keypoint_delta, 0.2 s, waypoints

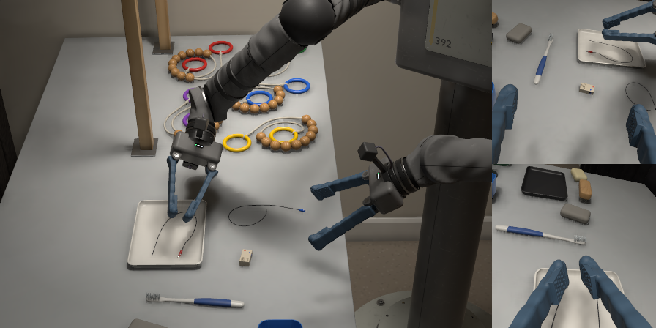R -157 1053 1228, -21 44 -87, -93 -36 3, 14. L 107 987 1133, -83 56 7, 9 0 100, 124. Camera 1146, -2 61 80, 100 3 0

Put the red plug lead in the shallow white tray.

R506466521536518501464482500 L500500500
